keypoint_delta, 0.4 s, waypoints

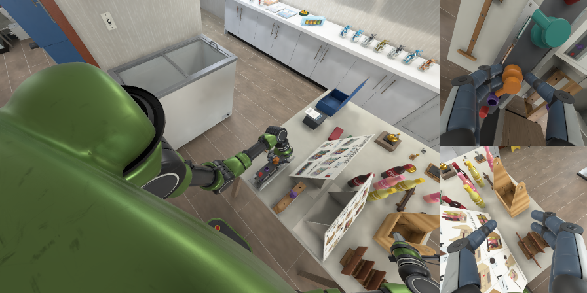R 686 701 -25, 75 65 13, 16 0 -99, 57, tips 0 -38 146, 12 37 146, -12 36 146. L 320 838 406, -1 100 0, 93 1 -38, 37, tips 0 27 145, 12 -27 146, -12 -26 146. Base. Camera 1008, 0 86 51, 100 0 0

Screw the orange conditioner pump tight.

R500500500499500505500500496t500500500i500500500m500500500 L499499499496500539511501467t500495501i500506500m500504500 B500500500
